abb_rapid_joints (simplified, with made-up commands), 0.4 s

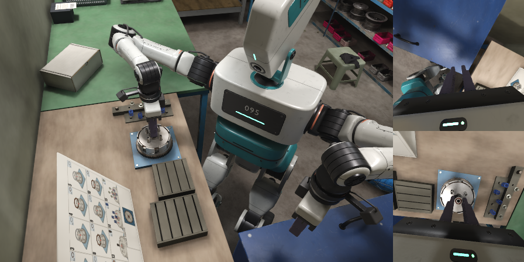R joints 132 75 -107 136 -65 101 -76, 278 -295 99, -3 -3 -100, -68 -74 5, 25. L joints 142 48 -115 102 -55 99 -51, 399 249 206, 0 0 -100, 99 -17 0, 20. Torso joints 276. Base. Camera 787 167 855, -58 -33 -74, -53 85 5
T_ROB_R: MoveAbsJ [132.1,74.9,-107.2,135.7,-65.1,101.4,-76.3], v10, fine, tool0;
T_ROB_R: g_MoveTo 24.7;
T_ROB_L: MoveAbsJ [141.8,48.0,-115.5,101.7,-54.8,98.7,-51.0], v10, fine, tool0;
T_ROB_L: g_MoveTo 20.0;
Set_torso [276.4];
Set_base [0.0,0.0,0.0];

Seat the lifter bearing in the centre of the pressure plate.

T_ROB_R: MoveAbsJ [130.4,72.0,-108.2,135.1,-65.7,101.5,-75.0], v30, fine, tool0;
T_ROB_R: g_MoveTo 0.3;
